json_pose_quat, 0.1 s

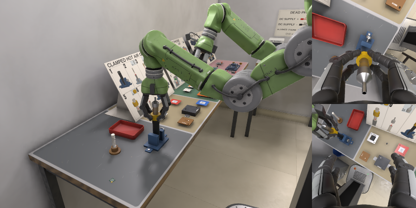R 431 -137 231, 32 32 -89, 34 -92 -21, 126, tips 18 -74 147, 18 74 147, -18 74 147, -18 -74 147. L 514 98 125, 0 0 -100, -98 -17 0, 14, tips 19 15 146, 18 -15 147, -18 -15 146, -18 14 147. Base. Camera 262 742 492, 33 -85 -42, -94 -35 -3
{"right": {"position": [0.431, -0.137, 0.231], "rotation": [0.139, -0.960, -0.152, -0.191], "gripper": 0.126, "thumb": [0.018, -0.074, 0.147], "index": [0.018, 0.074, 0.147], "middle": [-0.018, 0.074, 0.147], "ring": [-0.018, -0.074, 0.147]}, "left": {"position": [0.514, 0.098, 0.125], "rotation": [0.001, -0.766, 0.642, 0.001], "gripper": 0.014, "thumb": [0.019, 0.015, 0.146], "index": [0.018, -0.015, 0.147], "middle": [-0.018, -0.015, 0.146], "ring": [-0.018, 0.014, 0.147]}, "base": [0.000, 0.000, 0.000]}

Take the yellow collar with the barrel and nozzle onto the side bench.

{"left": {"position": [0.514, 0.098, 0.126], "rotation": [0.001, -0.828, 0.560, 0.002], "gripper": 0.000, "thumb": [0.019, 0.008, 0.144], "index": [0.018, -0.002, 0.142], "middle": [-0.018, -0.004, 0.142], "ring": [-0.018, 0.002, 0.142]}}
